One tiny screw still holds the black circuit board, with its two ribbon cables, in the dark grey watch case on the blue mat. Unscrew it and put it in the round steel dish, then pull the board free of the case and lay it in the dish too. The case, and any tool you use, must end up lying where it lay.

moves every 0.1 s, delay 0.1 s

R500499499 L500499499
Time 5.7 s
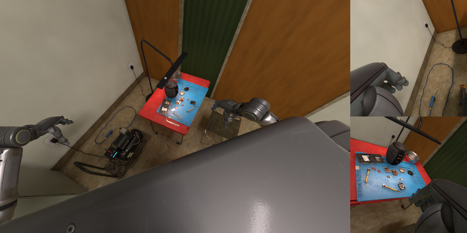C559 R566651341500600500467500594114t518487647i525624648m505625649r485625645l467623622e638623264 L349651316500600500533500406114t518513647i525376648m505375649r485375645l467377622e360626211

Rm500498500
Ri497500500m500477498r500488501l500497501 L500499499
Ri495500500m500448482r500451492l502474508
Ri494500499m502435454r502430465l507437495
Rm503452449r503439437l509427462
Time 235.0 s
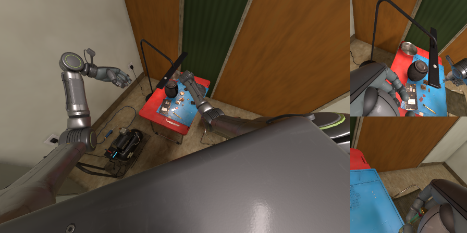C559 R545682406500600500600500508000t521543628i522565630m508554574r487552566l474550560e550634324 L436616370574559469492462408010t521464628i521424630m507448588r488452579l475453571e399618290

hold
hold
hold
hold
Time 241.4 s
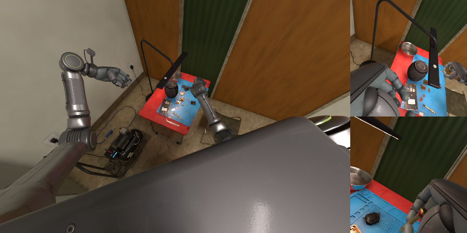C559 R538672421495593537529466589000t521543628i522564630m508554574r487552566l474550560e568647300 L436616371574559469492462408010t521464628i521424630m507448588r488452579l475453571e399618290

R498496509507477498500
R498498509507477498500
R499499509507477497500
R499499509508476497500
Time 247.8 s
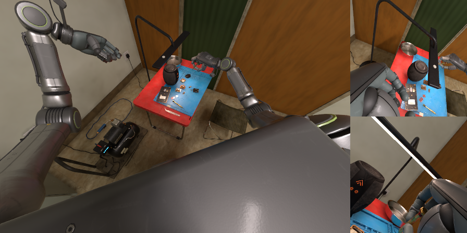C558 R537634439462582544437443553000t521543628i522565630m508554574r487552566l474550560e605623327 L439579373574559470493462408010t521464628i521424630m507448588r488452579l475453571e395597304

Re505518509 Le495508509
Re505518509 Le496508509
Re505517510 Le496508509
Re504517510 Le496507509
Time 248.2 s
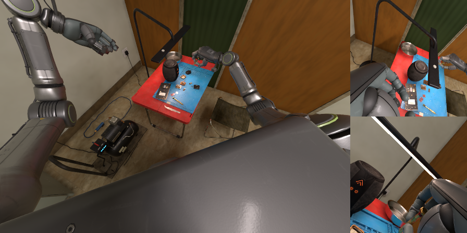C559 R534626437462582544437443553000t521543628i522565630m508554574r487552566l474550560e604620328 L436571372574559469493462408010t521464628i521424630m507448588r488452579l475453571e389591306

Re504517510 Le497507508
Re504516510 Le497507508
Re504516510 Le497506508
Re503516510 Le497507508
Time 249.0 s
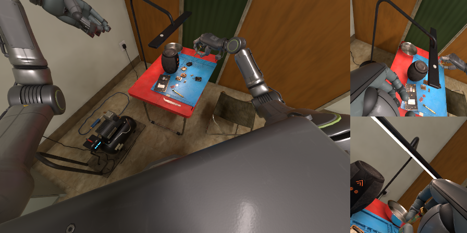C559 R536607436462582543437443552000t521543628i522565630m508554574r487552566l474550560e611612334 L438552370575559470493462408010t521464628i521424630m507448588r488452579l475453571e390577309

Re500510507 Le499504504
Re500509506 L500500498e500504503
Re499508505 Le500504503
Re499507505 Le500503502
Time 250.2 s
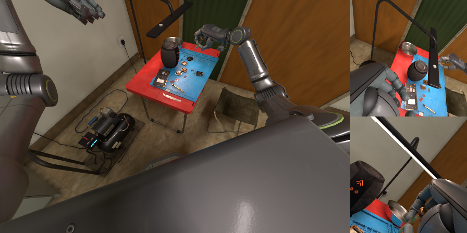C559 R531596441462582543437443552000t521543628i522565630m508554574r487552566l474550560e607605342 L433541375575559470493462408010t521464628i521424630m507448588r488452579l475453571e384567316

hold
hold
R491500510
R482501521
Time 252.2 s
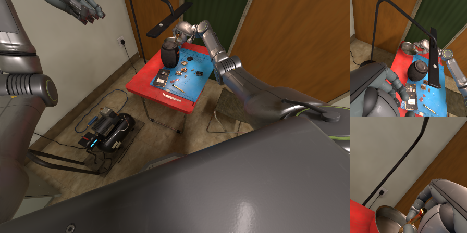C559 R497608482461582543437443552000t520543628i522564630m508554574r487552567l474550561e556586367 L433541375575559470493462408010t521464628i521424630m507448588r488452579l475453571e384567316

hold
hold
R500499499
R500500499
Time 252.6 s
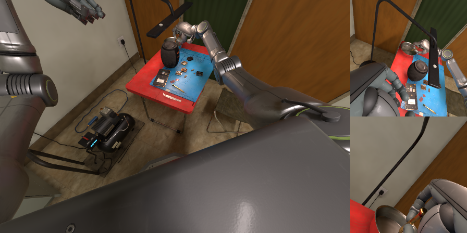C559 R497608482462582543437443552000t521543628i522565630m508554574r487552567l474550561e556586367 L433541375575559470493462408010t521464628i521424630m507448588r488452579l475453571e384567316

R500502499
R500502498
R500503498
R500502498
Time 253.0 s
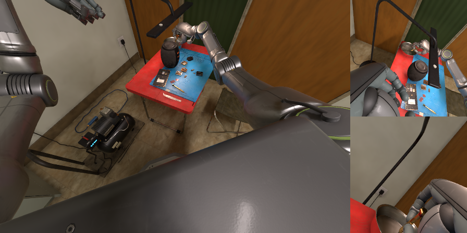C559 R497609483462582543437443552000t521543628i522565630m508554574r487552567l474550561e556586367 L433541375575559470493462408010t521464628i521424630m507448588r488452579l475453571e384567316

R500502498
hold
R500501498
hold
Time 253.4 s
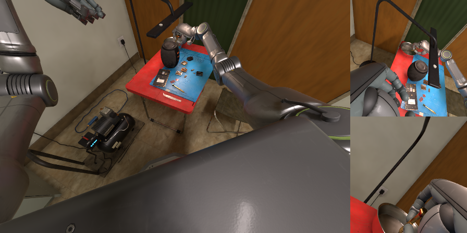C559 R497610482462582543437443552000t521543628i522565630m508554574r487552567l474550561e556586366 L433541375575559470493462408010t521464628i521424630m507448588r488452579l475453571e384567316

hold
hold
hold
hold
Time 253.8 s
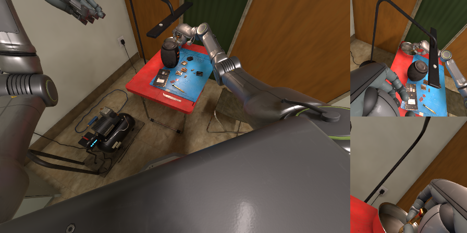C559 R497611482462582543437443552000t521543628i522565630m508554574r487552567l474550561e555586366 L433541375575559470493462408010t521464628i521424630m507448588r488452579l475453571e384567316

hold
hold
hold
hold
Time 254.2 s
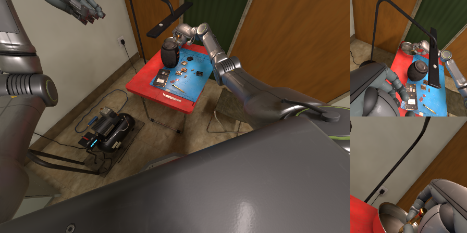C559 R497611482462582543437443552000t521543628i522565630m508554574r487552567l474550561e555586366 L433541375575559470493462408010t521464628i521424630m507448588r488452579l475453571e384567316

hold
R500499499
hold
R500500499
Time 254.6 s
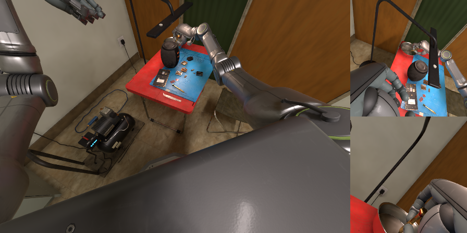C559 R497611483462582543437443552000t521543628i522565630m508554574r487552567l474550561e555586366 L433541375575559470493462408010t521464628i521424630m507448588r488452579l475453571e384567316

hold
R499500498
hold
hold
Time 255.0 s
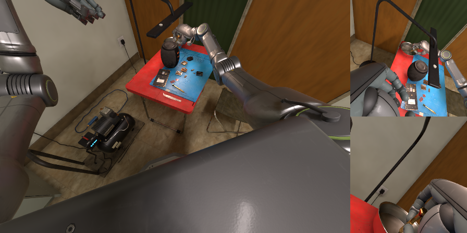C559 R497611483462582543437443552000t521543628i522565630m508554574r487552567l474550561e555586366 L433541375575559470493462408010t521464628i521424630m507448588r488452579l475453571e384567316

R500499498
hold
hold
hold
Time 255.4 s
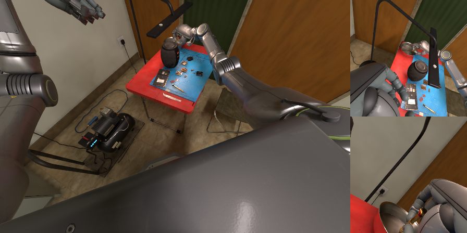C559 R497611483462582543437443552000t521543628i522565630m508554574r487552567l474550561e555586366 L433541375575559470493462408010t521464628i521424630m507448588r488452579l475453571e384567316

hold
R500499498
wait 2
R501498498
R502498498
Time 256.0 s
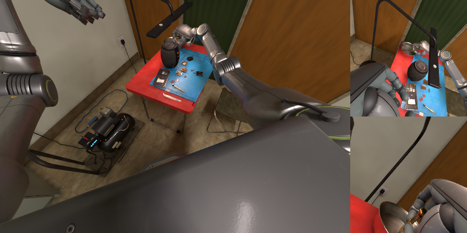C559 R497611483462582543437443552000t521543628i522565630m508554574r487552567l474550561e555586366 L433541375575559470493462408010t521464628i521424630m507448588r488452579l475453571e384567316

R504498499
R505498500
R506497501
R506496501
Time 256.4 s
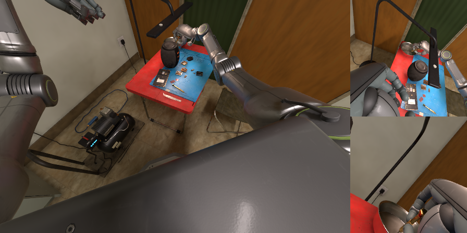C559 R499611483461582543437443552000t521543628i522565630m508554574r487552567l474550561e556586367 L433541375575559470493462408010t521464628i521424630m507448588r488452579l475453571e384567316

R505495500
R504493499t501505498i501495498
R502492499
R501492499
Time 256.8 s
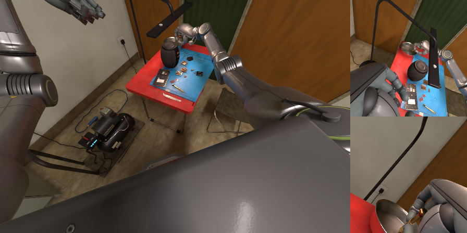C559 R500611483462582543437443552000t521543628i522565630m508554574r487552567l474550561e556585367 L433541375575559470493462408010t521464628i521424630m507448588r488452579l475453571e384567316

R500493499
hold
hold
hold
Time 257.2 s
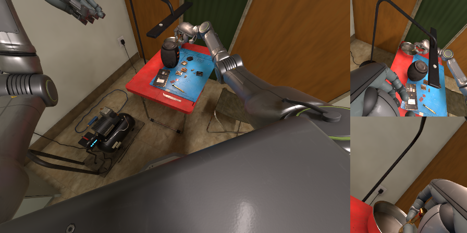C559 R500609484462582543437443552000t521543628i522565630m508554574r487552567l474550561e557584367 L433541375575559470493462408010t521464628i521424630m507448588r488452579l475453571e384567316

hold
hold
hold
hold
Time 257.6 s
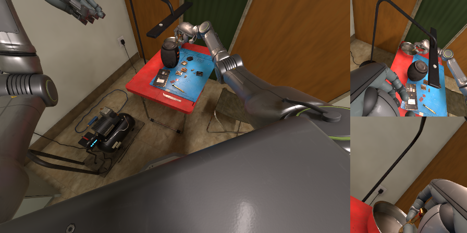C559 R500609484462582543437443552000t521543628i522565630m508554574r487552567l474550561e557584367 L433541375575559470493462408010t521464628i521424630m507448588r488452579l475453571e384567316

hold
R502494493
R505491489
R509487484
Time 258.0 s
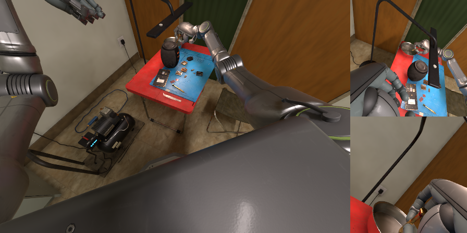C559 R501608482462582543437443552000t521543628i522565630m508554574r487552567l474550561e558586366 L433541375575559470493462408010t521464628i521424630m507448588r488452579l475453571e384567316

R511486480
R512488479
R511492479
R509495482t501506497
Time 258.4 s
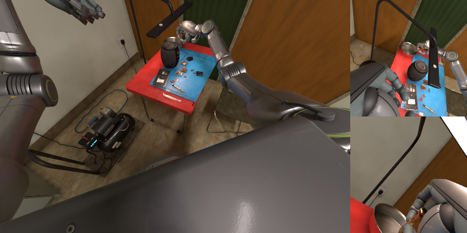C559 R504605477462582543437443552000t521543628i522565630m508554574r487552567l474550561e565593363 L433541375575559470493462408010t521464628i521424630m507448588r488452579l475453571e384567316

R507496485t501507497i501494497
R505497490
hold
hold
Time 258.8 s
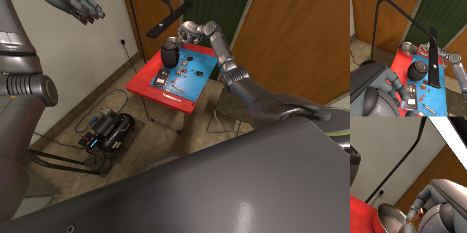C559 R506604473462582543437443552000t521543628i522565630m508554574r487552567l474550561e568596361 L433541375575559470493462408010t521464628i521424630m507448588r488452579l475453571e384567316

hold
hold
hold
hold
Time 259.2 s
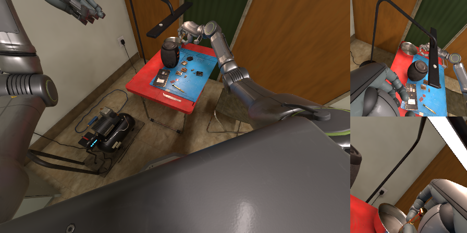C559 R506604473462582543437443552000t521543628i522565630m508554574r487552567l474550561e568596361 L433541375575559470493462408010t521464628i521424630m507448588r488452579l475453571e384567316

R500498500
hold
hold
hold
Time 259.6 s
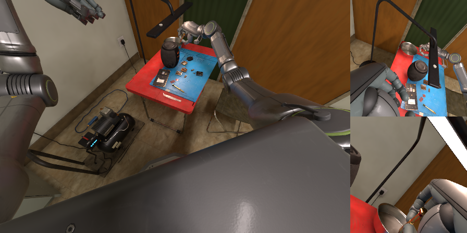C559 R506604474462582543437443552000t521543628i522565630m508554574r487552567l474550561e568596361 L433541375575559470493462408010t521464628i521424630m507448588r488452579l475453571e384567316

hold
hold
hold
hold
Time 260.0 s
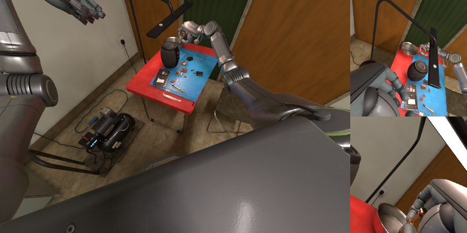C559 R506604474462582543437443552000t521543628i522565630m508554574r487552567l474550561e568596361 L433541375575559470493462408010t521464628i521424630m507448588r488452579l475453571e384567316

hold
R500499498
R501499497
R502499495
R506498491
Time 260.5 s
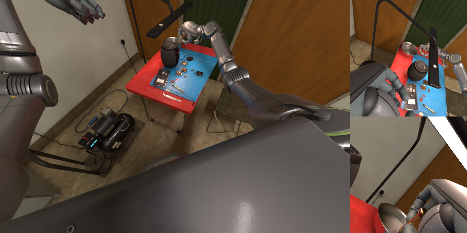C559 R506605473462582543437443552000t521543628i522565630m508554574r487552567l474550561e569596361 L433541375575559470493462408010t521464628i521424630m507448588r488452579l475453571e384567316

R509498487
R510498488
R507499491
hold
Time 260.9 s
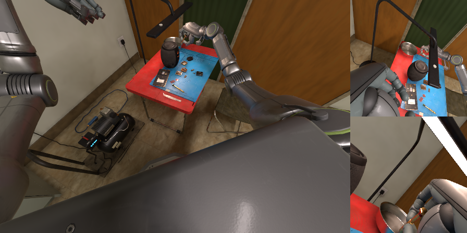C559 R509604470462582543437443552000t521543628i522565630m508554574r487552567l474550561e572599359 L433541375575559470493462408010t521464628i521424630m507448588r488452579l475453571e384567316

hold
hold
hold
hold
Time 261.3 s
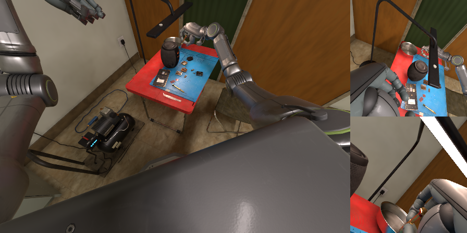C559 R509604470462582543437443552000t521543628i522565630m508554574r487552567l474550561e573599359 L433541375575559470493462408010t521464628i521424630m507448588r488452579l475453571e384567316

hold
hold
hold
R499495499
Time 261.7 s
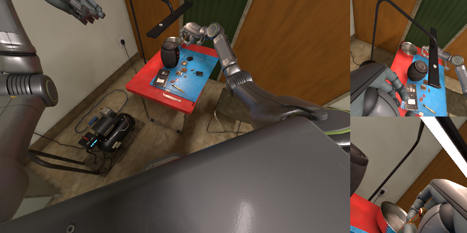C559 R509605470462582543437443552000t521543628i522565630m508554574r487552567l474550561e573599359 L433541375575559470493462408010t521464628i521424630m507448588r488452579l475453571e384567316

R498493501
R495492504
R492494508
R491497509
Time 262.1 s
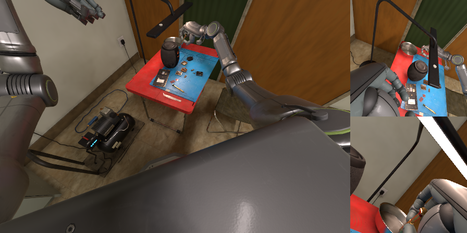C559 R508603471462582543437443552000t521543628i522565630m508554574r487552567l474550561e572598360 L433541375575559470493462408010t521464628i521424630m507448588r488452579l475453571e384567316

R491500509
R493504507
R495505504
R498504501
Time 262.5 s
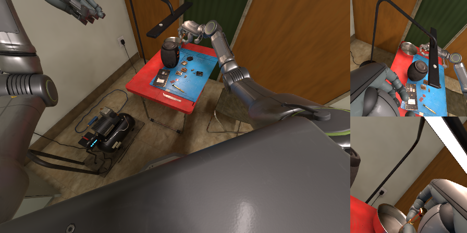C559 R506604473462582543437443552000t521543628i522565630m508554574r487552567l474550561e569596361 L433541375575559470493462408010t521464628i521424630m507448588r488452579l475453571e384567316

R500502499
R502500497
R503499495
R504498494
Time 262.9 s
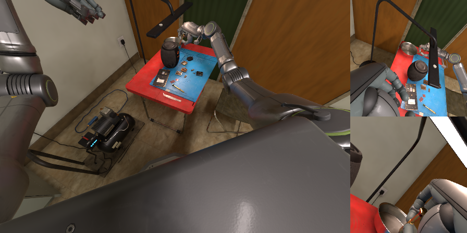C559 R506605473462582543437443552000t521543628i522565630m508554574r487552567l474550561e569596361 L433541375575559470493462408010t521464628i521424630m507448588r488452579l475453571e384567316

R504498494
R503498495
hold
hold
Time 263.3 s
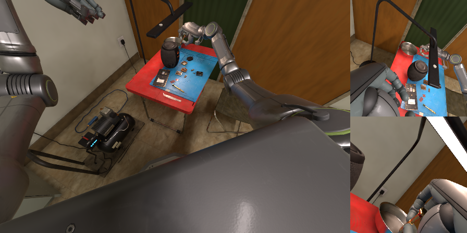C559 R507605472462582543437443552000t521543628i522565630m508554574r487552567l474550561e570598360 L433541375575559470493462408010t521464628i521424630m507448588r488452579l475453571e384567316

hold
Rt501505498i501495498
R501498497
R506498492
